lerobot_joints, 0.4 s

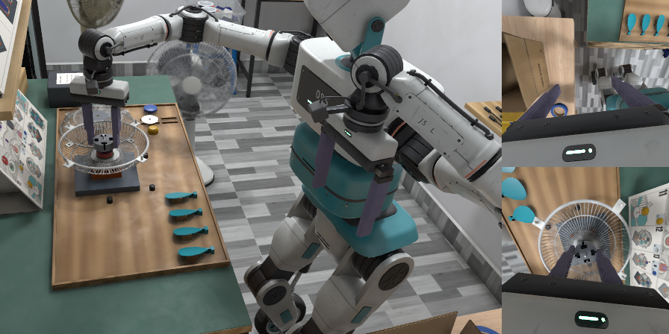R joints 97 43 -93 71 -86 93 148, 562 -318 124, 0 0 -100, 86 -51 0, 53. L joints 137 67 -93 123 130 -112 64, 281 279 307, 0 0 -100, 0 -100 0, 128. Torso joints 334. Base. Camera 788 803 865, -42 -70 -58, -89 45 10
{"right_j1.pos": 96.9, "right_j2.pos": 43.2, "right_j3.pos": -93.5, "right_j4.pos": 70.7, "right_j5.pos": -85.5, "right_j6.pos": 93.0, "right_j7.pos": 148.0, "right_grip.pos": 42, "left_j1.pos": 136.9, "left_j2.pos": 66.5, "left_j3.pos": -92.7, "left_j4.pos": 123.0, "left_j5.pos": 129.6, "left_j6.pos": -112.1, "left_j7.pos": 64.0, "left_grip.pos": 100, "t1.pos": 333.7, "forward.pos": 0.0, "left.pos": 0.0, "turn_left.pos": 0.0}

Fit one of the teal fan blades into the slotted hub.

{"right_j1.pos": 97.1, "right_j2.pos": 43.2, "right_j3.pos": -93.4, "right_j4.pos": 70.6, "right_j5.pos": -85.4, "right_j6.pos": 93.2, "right_j7.pos": 148.0, "right_grip.pos": 50, "left_j1.pos": 136.9, "left_j2.pos": 66.5, "left_j3.pos": -92.7, "left_j4.pos": 123.0, "left_j5.pos": 129.6, "left_j6.pos": -112.1, "left_j7.pos": 64.0, "left_grip.pos": 100, "t1.pos": 333.7, "forward.pos": -0.1, "left.pos": 0.0, "turn_left.pos": 0.0}
